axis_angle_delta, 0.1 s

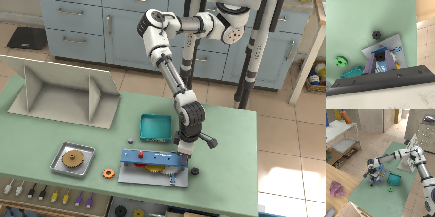R 759 -61 940, 0 -1 -100, 100 -4 0, 26. Base. Camera 1568 -23 2008, -69 -11 -72, -22 97 6

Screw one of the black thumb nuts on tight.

position: 0.1 0.1 0.1; rotation: 0.00 -0.03 -1.00 23.8; gripper: 4.2
base: 0.0 0.0 0.0
